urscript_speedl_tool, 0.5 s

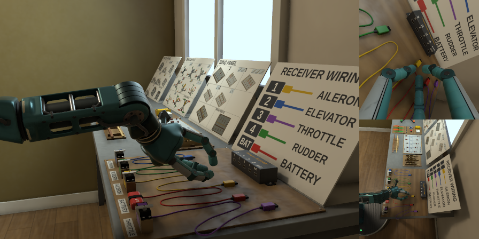R 56 253 718, 80 56 23, 51 -42 -75, 16, tips 0 -17 153, 14 8 153, -14 8 153. Camera 301, 0 20 98, 100 1 0

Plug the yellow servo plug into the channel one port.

speedl(in_tool([0.000, 0.009, 0.096, -0.03, -0.03, 0.03]), a=5)
rq_move(208)
set_thumb([0.000, -0.010, 0.000])
set_index([0.011, 0.007, 0.001])
set_middle([-0.009, 0.006, 0.000])
